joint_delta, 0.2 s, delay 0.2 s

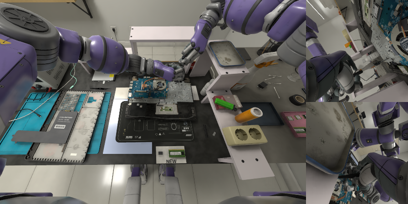R joints 117 30 -95 55 139 -105 -153, 523 -128 191, -1 53 -84, -98 14 10, 5, tips 15 37 124, 24 59 126, 6 55 125, -10 43 56. L joints 116 17 -129 79 -135 -46 132, 524 -133 140, 53 -84 -14, 84 54 -2, 8, tips 18 -30 106, 18 -64 107, 6 -43 74, -10 -40 66. Torso joints 380. Base. Head 0 63. Camera 165 0 499, 46 0 -89, 0 -100 0

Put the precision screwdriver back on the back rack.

R499500500499500500499495t503513496i498489496m500497499r500500501 L445483523438505432488499t500500500i500500500m500499500r500500500 E500499
